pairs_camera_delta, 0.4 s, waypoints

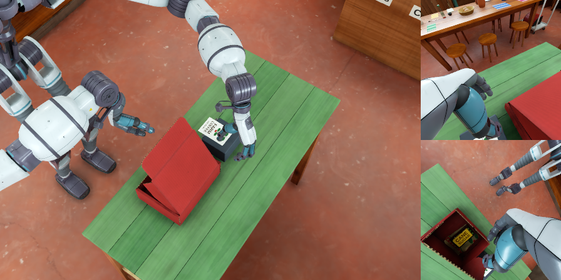R -216 -34 1491, 77 40 49, -55 4 83, 36, tips 22 30 153, 30 86 155, 6 86 154. L 69 25 1625, -44 46 77, -69 -72 4, 70, tips 21 -13 153, 30 -103 154, 6 -104 155. Base. Camera 1565, 0 -49 -87

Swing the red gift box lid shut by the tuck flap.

R: position x=-1 y=+0 z=-1 rotation rx=+0.0 ry=+0.2 rz=+0.1 grip=+1 thumb thumb_x=+0 thumb_y=+0 thumb_z=+0 | L: position x=-22 y=+53 z=-23 rotation rx=+1.7 ry=-23.5 rz=-4.4 grip=-1 thumb thumb_x=+0 thumb_y=+0 thumb_z=+0 index index_x=+0 index_y=+0 index_z=+0 | base forward=+0 left=+0 turn_left=+0.0
